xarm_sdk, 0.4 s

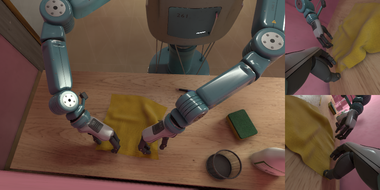R 681 -298 18, 35 -2 -93, 27 96 8, 48, tips 15 16 124, 22 78 126, 4 78 125. L 682 -126 32, 38 3 -92, -22 97 -6, 31, tips 15 -22 125, 21 -68 126, 4 -68 126. Camera 794 -104 717, -41 -11 -91, -8 99 -8
right.set_servo_cartesian([680.7, -298.4, 17.5, 175.1, 20.3, 162.5])
right.set_gripper_position(421)
right.move_thumb(15.2, 15.6, 124.3)
right.move_index(21.5, 78.2, 125.7)
right.move_middle(4.3, 78.1, 125.1)
left.set_servo_cartesian([681.5, -126.1, 32.4, -176.0, 22.4, -165.5])
left.set_gripper_position(272)
left.move_thumb(15.3, -22.2, 124.6)
left.move_index(21.5, -67.7, 125.6)
left.move_middle(4.4, -68.2, 125.5)

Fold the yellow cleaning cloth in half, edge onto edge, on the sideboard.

right.set_servo_cartesian([678.9, -301.2, 10.9, 174.9, 19.8, 162.4])
right.set_gripper_position(491)
right.move_thumb(18.9, 7.3, 125.0)
right.move_index(21.6, 78.1, 125.7)
right.move_middle(4.3, 78.2, 125.1)
left.set_servo_cartesian([647.8, -115.1, 60.6, -174.9, 15.9, -150.7])
left.set_gripper_position(68)
left.move_thumb(15.0, -33.7, 124.8)
left.move_index(21.5, -56.9, 126.0)
left.move_middle(4.4, -57.2, 125.7)
